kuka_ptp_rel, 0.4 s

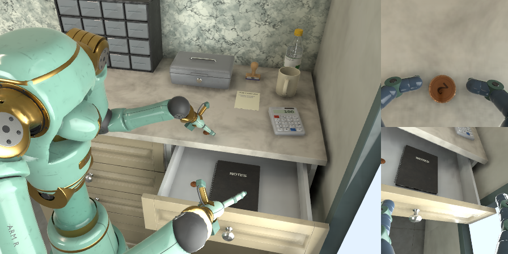R joints 34 39 -44 105 88 -46 13, 403 -19 1009, 25 87 -43, 87 0 50, 83, tips 0 -50 96, 0 49 97. L joints -12 14 15 121 -7 -77 128, 317 355 906, 47 47 -75, 70 -71 0, 33, tips 0 22 84, 0 -22 85. Torso joints 469. Camera 431 -496 1562, -16 78 -60, 98 21 0

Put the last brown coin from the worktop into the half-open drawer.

L: PTP_REL {A1 -0.73, A2 -0.35, A3 0.01, A4 -0.09, A5 -0.27, A6 0.85, A7 0.19}
L: GRIP(33.8)
